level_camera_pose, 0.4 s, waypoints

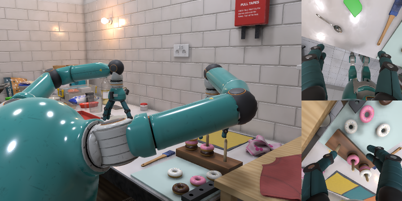R 231 320 966, 0 100 2, -100 0 3, 73, tips 0 -46 145, 12 45 147, -12 44 147. L -155 306 1162, 0 100 0, 82 0 -57, 126, tips 0 75 145, 12 -74 147, -12 -74 147. Base. Camera 1246, 0 19 98, 100 2 0
R558580492500600502400500503073t500500500i500500500m500500500 L461576541500600500582500443126t500500500i500500500m500500500 B500500500

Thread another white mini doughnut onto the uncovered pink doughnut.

R558591483499600501412499547073
